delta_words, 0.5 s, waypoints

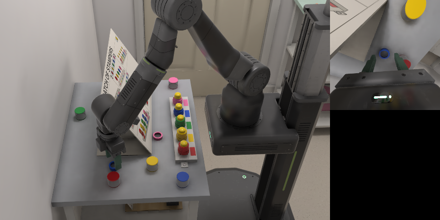R -168 973 861, 0 100 1, 55 0 -84, 54. Base. Camera 1013, 0 66 75, 100 0 0

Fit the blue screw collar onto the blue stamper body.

R down 24 B500500500
